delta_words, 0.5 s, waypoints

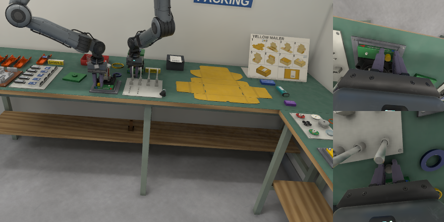R -147 687 1563, 0 100 0, -100 0 0, 21. L -319 654 1332, 0 100 0, -100 0 0, 24. Base. Camera 1501, 4 51 86, 100 -9 0

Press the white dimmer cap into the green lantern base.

R left 1 up 54 tipaway 0 close 21 L left 10 up 48 near 2 tipaway 0
